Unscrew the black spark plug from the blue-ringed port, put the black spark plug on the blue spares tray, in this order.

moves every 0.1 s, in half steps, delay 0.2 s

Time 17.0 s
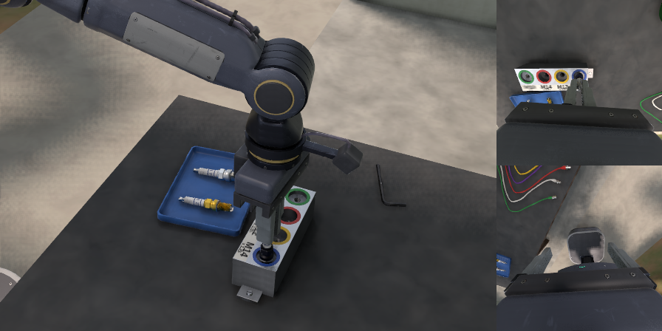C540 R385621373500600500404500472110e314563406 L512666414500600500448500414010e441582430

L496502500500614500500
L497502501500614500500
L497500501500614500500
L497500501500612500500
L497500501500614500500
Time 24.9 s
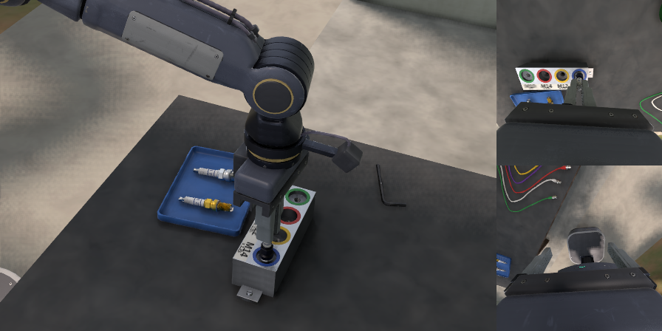C540 R385621373500600500404500472110e314563406 L512665414500600500454500411009e440582430

L497502501500612500500
L498500499500614500500
L497500501498614499500
L497500501498612499500
L497500501500612500500
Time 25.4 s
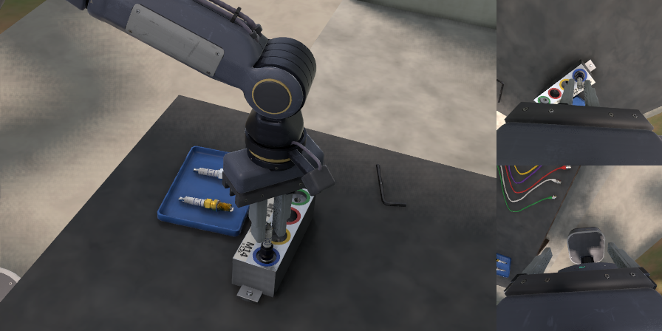C540 R385621373500600500404500472110e314563406 L513666414500600500403500476018e443580436

L497500501500614500500
L497500501500614500500
L498500503500612500500
L499500502500612500500
L497500501498614499500
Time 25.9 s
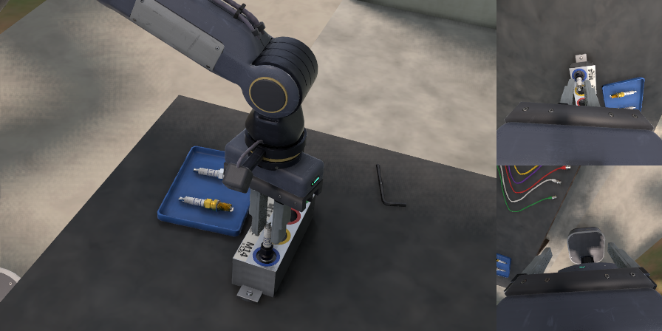C540 R385621373500600500404500472110e314564406 L512666414500600500431500572018e446578442

L497500501498614499500
L496500502500612500500
L497500501501614498500
L497500501501614498500
L499502502500612500500
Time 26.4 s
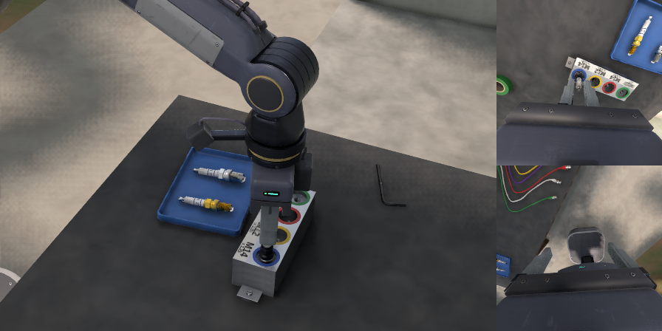C540 R385621373500600500404500472110e314564406 L512666414500600500528500596018e448578448

L499502502500614500500
L496500502500612500500
L496500502500612500500
L497500501500612500500
L499500502500614500500
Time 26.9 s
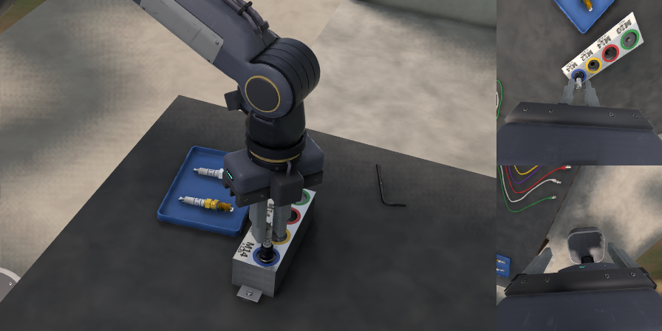C540 R385621373500600500404500472110e314564406 L512666415500600500597500524018e451578453

L497500501498614499500
L497500501498614499500
L499500502501612498500
L499500502501612498500
L497500501500614500500
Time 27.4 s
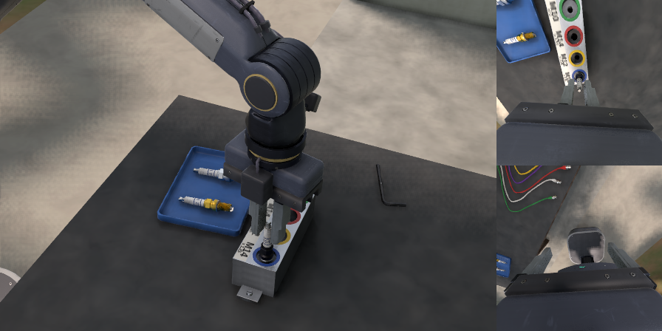C540 R385621373500600500404500472110e314564406 L512666415500600500569500428018e454580458

L497500501500612500500
L497502501498614499500
L496502502498604499500
L498500503500566500500
hold
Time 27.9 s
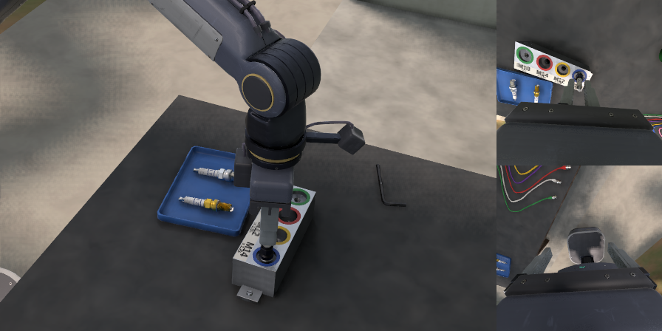C540 R385621373500600500404500472110e314564406 L512666414500600500473500404018e456581462

hold
L497500501500500500482
hold
hold
hold
hold
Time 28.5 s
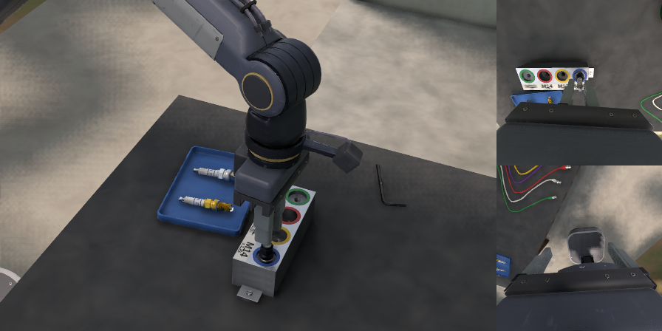C540 R385621373500600500404500472110e314564406 L512666415500600500454500411016e456581462

hold
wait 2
L499500502500454500500
L499500502500406500500
L499498502500388500500
L498498503500386500500
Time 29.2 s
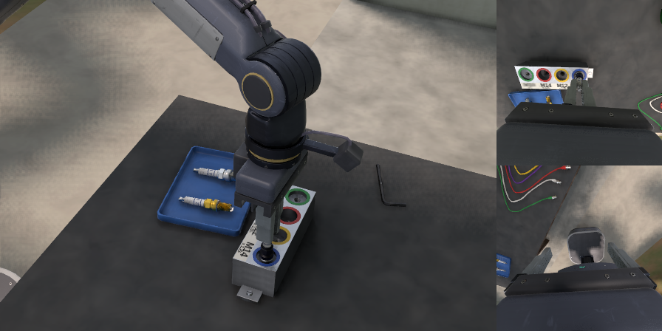C540 R385621373500600500404500472110e314563406 L512666414500600500474500403009e456581461

L498496503501386498500
L498496503501386498500
L498496503500388500500
L498496503500386500500
L498496503500386500500
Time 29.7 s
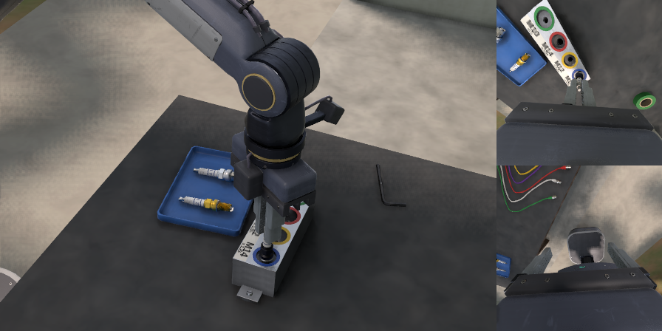C540 R385621373500600500404500472110e314564406 L512666414500600500571500430009e453579457

L498496503500386500500
L498496503500388500500
L498496503502384501500
L498496503502384501500
L498496503500388500500
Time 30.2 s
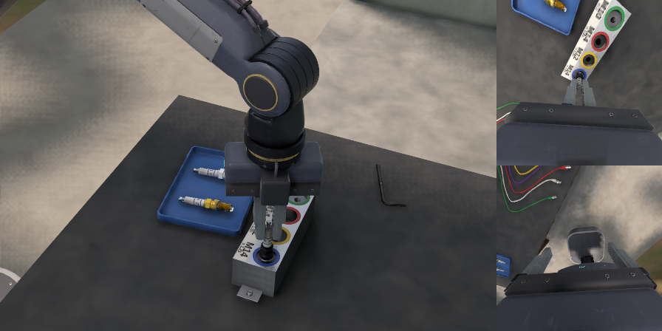C540 R385621373500600500404500472110e314563406 L512665414500600500596500527009e450578452

L498496503500386500500
L498496503500386500500
L498496503500384500500
L498496503500386500500
L498496503500386500500
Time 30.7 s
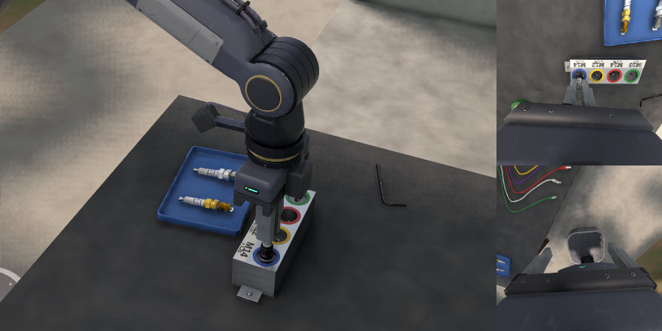C540 R385621373500600500404500472110e314563406 L512665414500600500525500597009e448578447

L498496503500386500500
L498496503500388500500
L498496503500388500500
L498496503500384500500
L498496503500386500500
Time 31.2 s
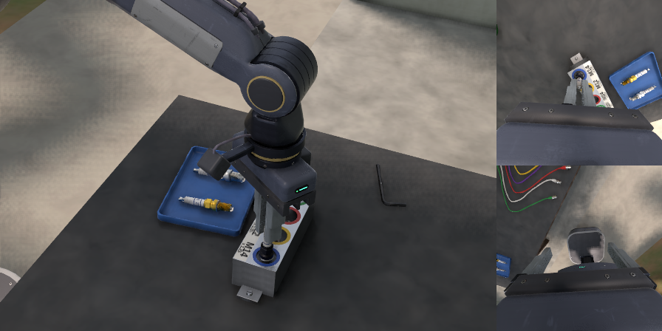C540 R385621373500600500404500472110e314563406 L512665414500600500429500571009e445578441

L498496503500386500500
L498496503500386500500
L498496503500388500500
L498496503500386500500
L498496503500384500500
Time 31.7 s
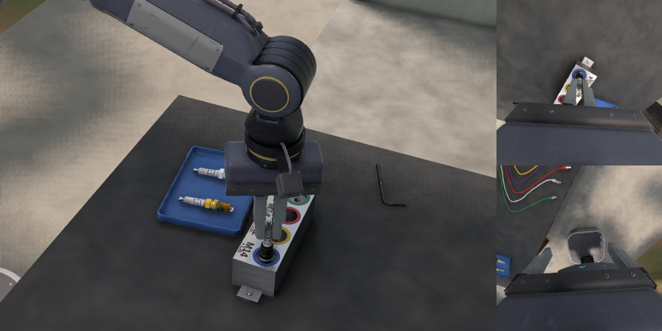C540 R385621373500600500404500472110e314563406 L512665414500600500403500474009e442579435

L499496502502396501500
L499496502502434501500
hold
hold
hold
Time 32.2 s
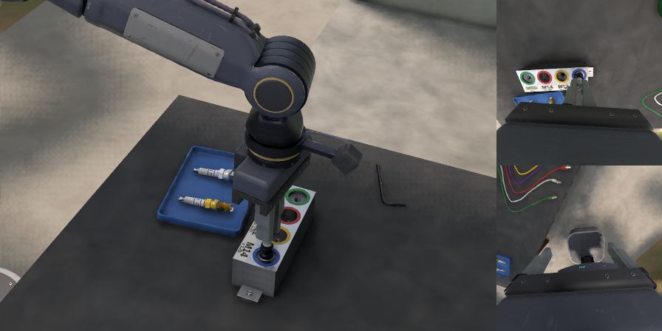C540 R385621373500600500404500472110e314563406 L512665414500600500454500411009e440582430

L498498503501500498510
L498502503501508498509
L498502503500546500500
L499502502500588500500
L498500499500610500500
L497500501500614500500
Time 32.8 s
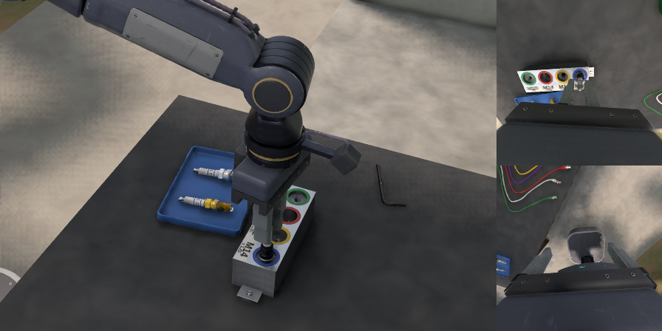C540 R385621373500600500404500472110e314563406 L512665415500600500436500424018e441581433

L497500501498614499500
L497500501498612499500
L497500501500612500500
L497500501500612500500
L499500502500612500500
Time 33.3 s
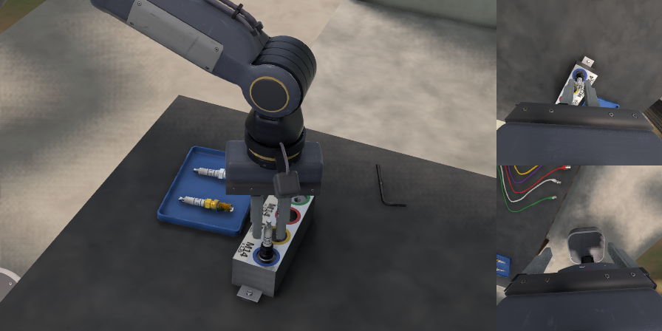C540 R385621373500600500404500472110e314563406 L512665414500600500402500518018e444579439

L496502502500612500500
L497500501500612500500
L497500501500612500500
L497500501500612500500
L498500503500614500500
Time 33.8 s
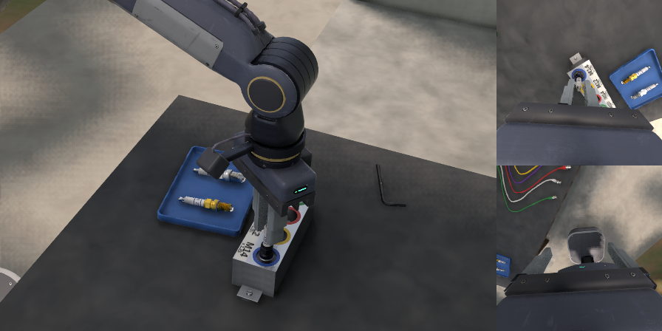C540 R385621373500600500404500472110e314564406 L513665414500600500466500594018e447578445

L499500502500610500500
L497500501500610500500
L497500501498612499500
L497500501498612499500
L498500503500614500500
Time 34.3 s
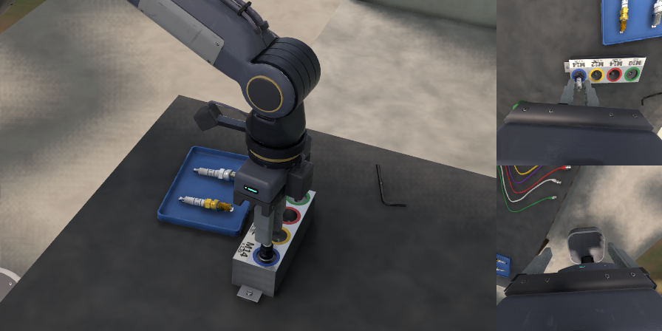C540 R385621373500600500404500472110e314564406 L512665414500600500564500577018e450578451

L496500502501612498500
L497500501501612498500
L497500501500612500500
L499502502500612500500
L499502502498612499500
